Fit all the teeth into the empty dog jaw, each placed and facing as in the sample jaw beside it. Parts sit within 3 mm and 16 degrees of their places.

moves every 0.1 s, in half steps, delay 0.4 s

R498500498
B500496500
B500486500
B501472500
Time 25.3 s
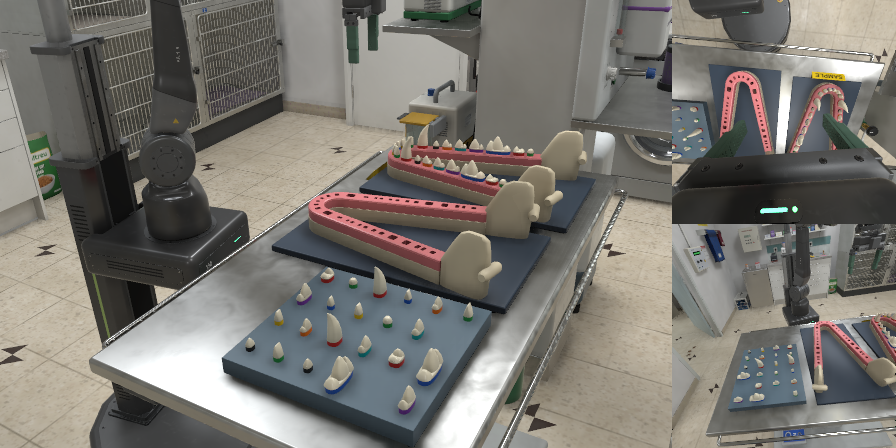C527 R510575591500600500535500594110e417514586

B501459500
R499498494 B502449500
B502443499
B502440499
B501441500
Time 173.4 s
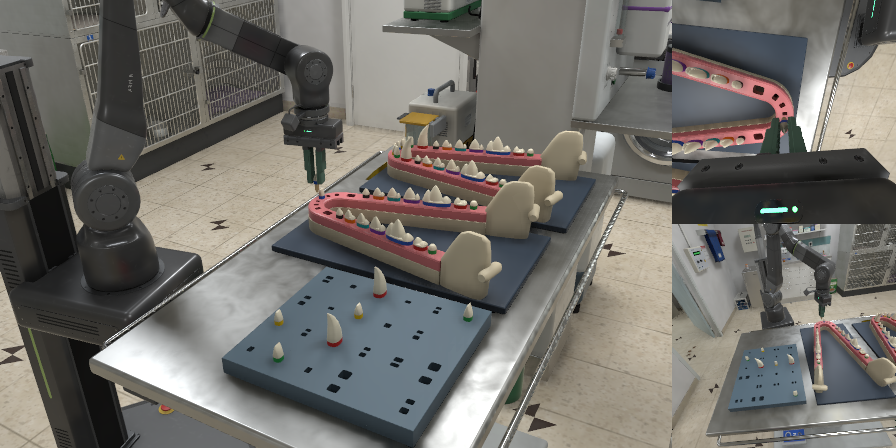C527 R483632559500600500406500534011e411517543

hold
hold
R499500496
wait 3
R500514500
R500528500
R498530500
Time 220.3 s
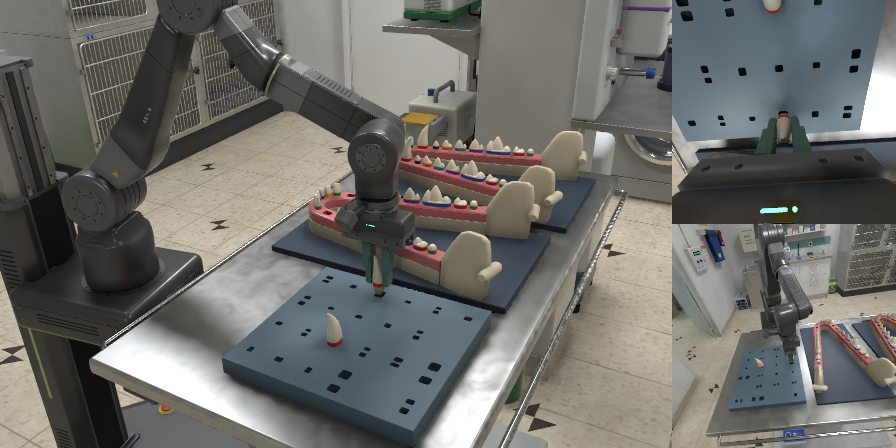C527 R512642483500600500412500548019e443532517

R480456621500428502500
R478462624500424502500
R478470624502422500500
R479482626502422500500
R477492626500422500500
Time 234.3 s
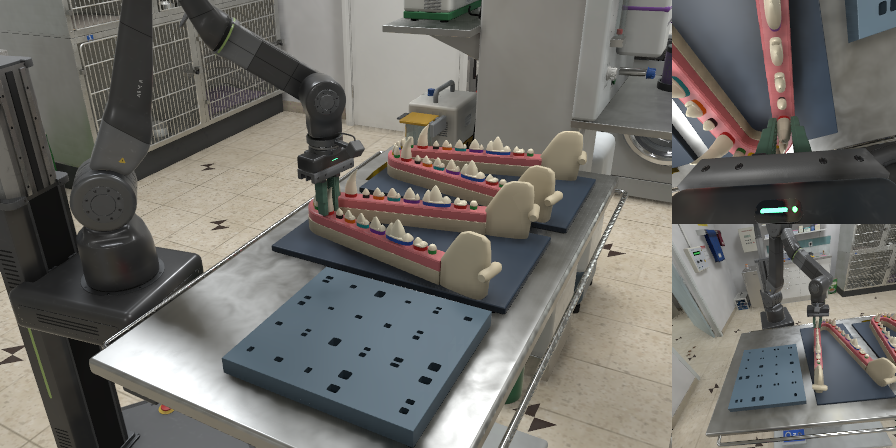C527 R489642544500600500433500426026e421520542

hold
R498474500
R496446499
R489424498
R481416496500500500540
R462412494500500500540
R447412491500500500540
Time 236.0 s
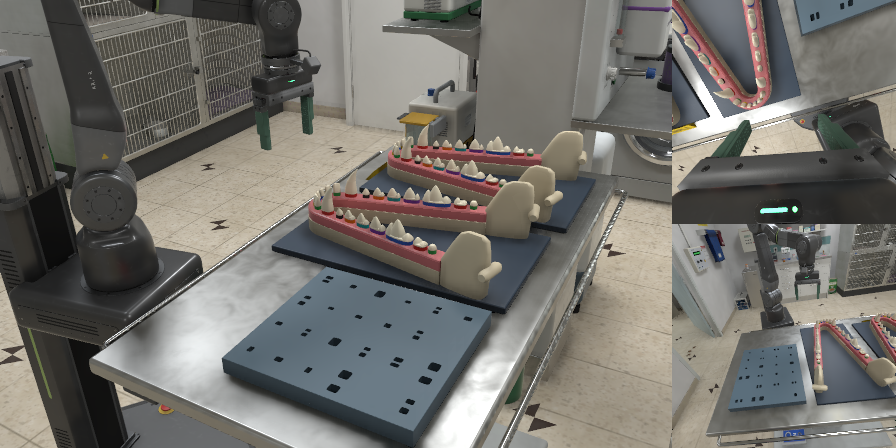C527 R472602542500600500433500426110e385513532

hold
hold
hold
hold
hold
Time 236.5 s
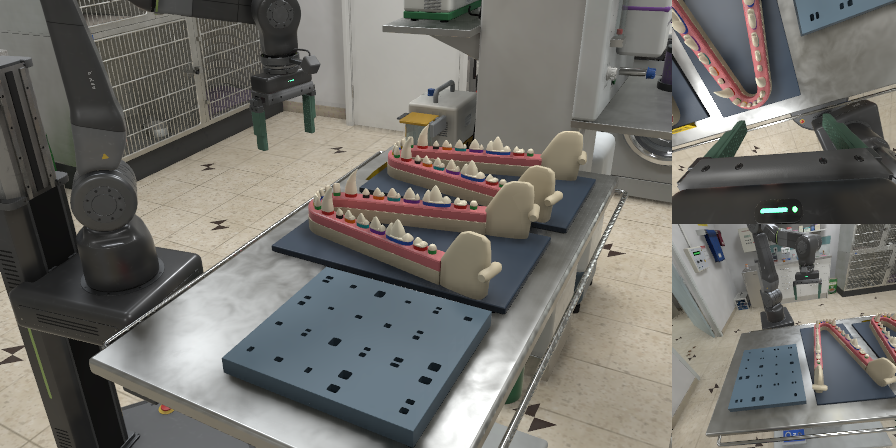C527 R472602542500600500433500426110e385513532

hold
hold
hold
hold
hold
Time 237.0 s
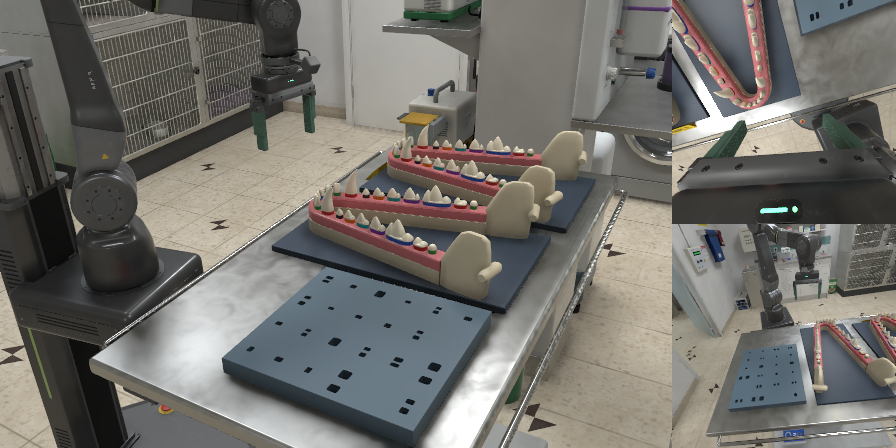C527 R472602542500600500433500426110e385513532

done
